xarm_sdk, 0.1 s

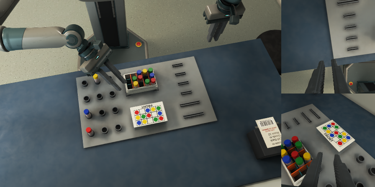R 609 95 932, 42 57 -70, 80 -60 -1, 28. L 461 478 1013, 0 0 -100, 14 -99 0, 17. Base. Camera 1053 152 1791, -42 2 -91, 6 100 0
right.set_servo_cartesian([608.7, 95.0, 932.3, -179.0, -45.3, 52.6])
right.set_gripper_position(186)
left.set_servo_cartesian([461.2, 478.4, 1012.6, 179.8, 0.3, 8.2])
left.set_gripper_position(113)
base.move(0.0, 0.0, 0.0)

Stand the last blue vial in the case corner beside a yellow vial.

right.set_servo_cartesian([640.7, 35.9, 929.6, -179.5, -44.9, 52.9])
left.set_servo_cartesian([461.1, 478.6, 1012.8, 179.8, 0.3, 8.2])
